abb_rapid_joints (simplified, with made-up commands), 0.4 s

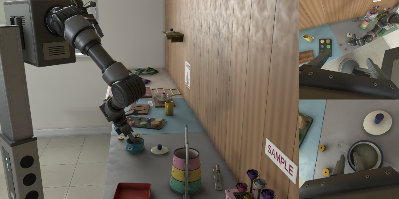R joints 18 52 -91 114 29 -62 -96, 338 -303 37, 50 -6 -86, -31 -94 -11, 26. L joints 131 22 -101 144 -35 -3 -33, 323 -9 532, 10 -61 -78, -96 -27 8, 110. Torso joints 928. Base. Camera -499 -1435 659, 62 74 -28, 76 -65 -2
T_ROB_R: MoveAbsJ [18.3,52.1,-91.3,113.6,28.9,-62.3,-95.6], v10, fine, tool0;
T_ROB_R: g_MoveTo 26.4;
T_ROB_L: MoveAbsJ [130.6,22.1,-101.2,143.8,-34.9,-3.1,-32.8], v10, fine, tool0;
T_ROB_L: g_MoveTo 110.0;
Set_torso [928.1];
Set_base [0.0,0.0,0.0];

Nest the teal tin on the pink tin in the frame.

T_ROB_R: MoveAbsJ [18.2,51.5,-91.7,112.7,30.4,-62.2,-96.7], v20, fine, tool0;
T_ROB_R: g_MoveTo 0.3;
